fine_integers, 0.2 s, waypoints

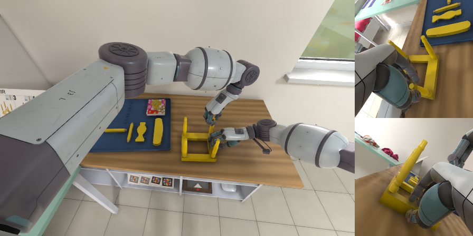R 632 -140 35, -2 57 -82, -5 82 57, 18, tips 21 38 153, 30 77 154, 6 78 154. L 703 -121 157, 11 -12 -99, 64 -75 17, 11, tips 22 -43 153, 34 -78 154, 9 -71 153. Base. Head 6 46. Camera 183 9 685, 69 7 -72, 10 -99 0
63159,-14037,3502,787,-29901,-9381,1849,2137,3848,15304,3004,7720,15432,562,7754,15438,70255,-12114,15743,28016,10297,972,1105,2183,-4325,15258,3407,-7820,15410,882,-7120,15327,0,0,0,1051,8032

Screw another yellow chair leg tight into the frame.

63126,-14142,2860,677,-29869,-9208,1569,2113,3862,15337,3000,7727,15521,652,7056,15249,70433,-11758,15448,23285,19090,1764,1268,2220,-4267,15258,3407,-7468,15407,891,-7237,15349,2,11,0,1049,8032
